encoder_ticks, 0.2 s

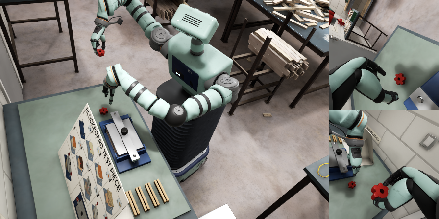R joints 90 114 -51 124 134 -68 47, 440 -286 1093, 0 25 -97, 96 26 7, 16, tips 11 19 104, 13 58 105, 5 38 53. L joints 101 21 -57 76 117 -94 -3, 511 -119 960, 20 15 -97, 21 96 20, 30, tips 13 -10 105, 13 -69 105, 5 -37 62. Torso joints 161. Base. Camera 950 591 1830, -52 -43 -74, -74 66 14
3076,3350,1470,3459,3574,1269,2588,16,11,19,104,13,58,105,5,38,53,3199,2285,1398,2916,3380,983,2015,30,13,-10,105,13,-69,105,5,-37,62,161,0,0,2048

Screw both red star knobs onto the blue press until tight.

3076,3350,1471,3460,3574,1269,2589,1,12,34,100,15,44,101,5,38,53,3125,2264,1389,2912,3252,1133,2139,33,13,-8,105,13,-71,105,5,-37,62,161,0,0,2048
